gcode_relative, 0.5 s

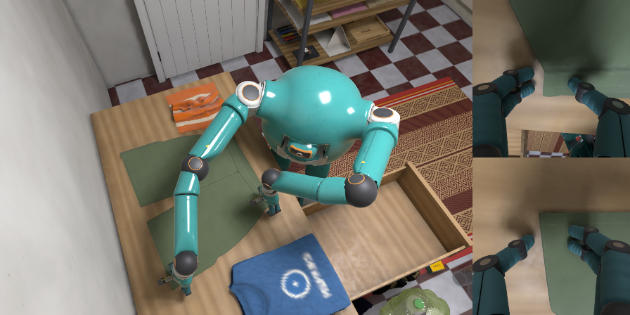R 694 -309 821, 9 -22 -97, -70 -71 10, 44, tips 0 -31 146, 12 30 147, -12 30 147. L 327 -82 818, -3 -2 -100, -70 -71 4, 44, tips 0 31 145, 12 -30 146, -12 -30 147. Base. Camera 869 -17 2103, -48 -16 -86, -28 96 -2

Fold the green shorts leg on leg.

T1 G91 G1 X0.7 Y0.6 Z-3.2 A0.0 B0.0 C0.0 S44.4
T2 G91 G1 X0.3 Y0.3 Z1.5 A0.0 B0.0 C0.0 S43.9
T2 M100 (thumb) 0.0 0.0 1.0
